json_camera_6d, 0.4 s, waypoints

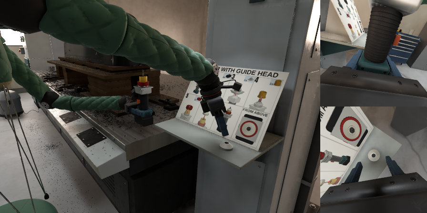R 219 74 697, 35 90 25, -8 30 -95, 69. L -78 28 1032, 62 24 -75, -79 18 -59, 64. Base. Camera 461, 0 -95 -30
{"right": {"position": [0.219, 0.074, 0.697], "rotation": [0.932, -0.314, -0.182, -0.085, 0.298, -0.951], "gripper": 0.069}, "left": {"position": [-0.078, 0.028, 1.032], "rotation": [0.008, -0.954, -0.301, -0.785, 0.180, -0.592], "gripper": 0.064}, "base": [0.000, 0.000, 0.000]}

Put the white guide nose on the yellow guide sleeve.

{"right": {"position": [0.235, 0.137, 0.715], "rotation": [0.930, -0.315, -0.190, -0.093, 0.298, -0.950], "gripper": 0.069}, "left": {"position": [-0.078, 0.025, 1.031], "rotation": [0.006, -0.954, -0.300, -0.786, 0.181, -0.592], "gripper": 0.054}, "base": [0.000, 0.000, 0.000]}
